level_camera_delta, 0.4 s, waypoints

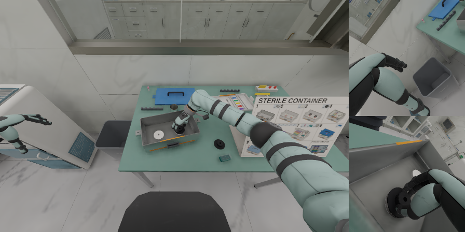R 33 551 348, -2 100 -2, -90 -2 -43, 22, tips 11 22 104, 18 57 105, 4 58 105. L -439 329 182, 1 100 0, 0 0 -100, 81, tips 13 10 103, 18 -89 104, 3 -90 105. Base. Head 0 44. Camera 580, 0 78 62, 100 0 0

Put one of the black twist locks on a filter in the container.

R498502499498548500485t504519494i499486496m500492497 L500500500500500500500 B500500500
